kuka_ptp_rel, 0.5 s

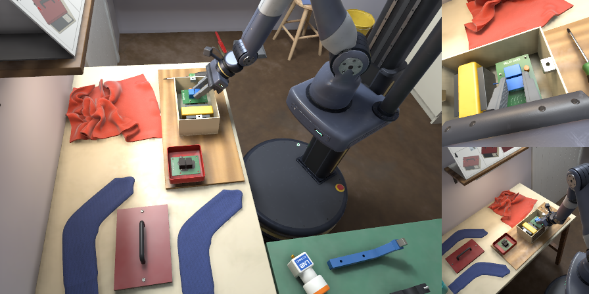R joints 43 46 116 -29 -26 13, 430 -277 82, 62 -28 -73, -41 -91 0, 27. Torso joints 501. Base. Camera 857 418 843, -38 -47 -80, -83 55 8

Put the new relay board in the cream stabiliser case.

PTP_REL {A1 0.25, A2 -1.46, A3 0.74, A4 -0.82, A5 -0.21, A6 0.75}
GRIP(0.5)
